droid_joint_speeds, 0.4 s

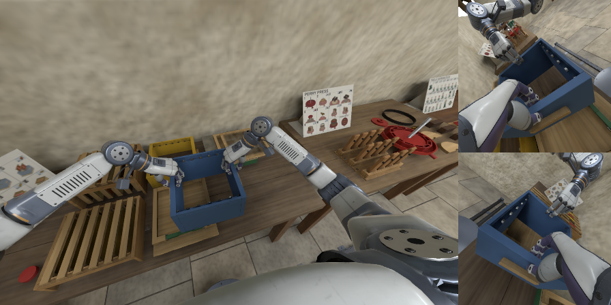R joints 37 37 -32 100 81 -88 -49, 498 -159 230, -1 0 -100, 2 100 0, 13, tips 16 34 124, 23 62 126, 7 62 125, -10 42 56, -22 41 51. L joints 63 42 -71 99 95 -64 -43, 503 88 231, 0 -1 -100, 2 100 -1, 12, tips 14 -32 124, 24 -60 126, 3 -60 125, -10 -43 56, -22 -42 51. Torso joints 790. Base. Head -17 46. Camera 130 -24 743, 66 -21 -72, -30 -96 0

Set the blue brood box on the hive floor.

[0.20, -0.45, -0.28, -0.14, -0.27, 0.05, 0.25, 1.00, 0.000, 0.000, 0.000, 0.000, 0.000, 0.000, 0.000, 0.000, 0.000, 0.000, 0.000, 0.000, 0.000, 0.000, 0.000, -0.09, 0.43, 0.13, -0.05, 0.29, -0.10, -0.46, 1.00, 0.000, 0.000, 0.000, -0.001, 0.000, -0.003, 0.000, 0.009, -0.008, 0.000, 0.000, 0.000, 0.000, 0.000, 0.000, -0.001, 0.000, 0.000, 0.000, 0.00, 0.00]
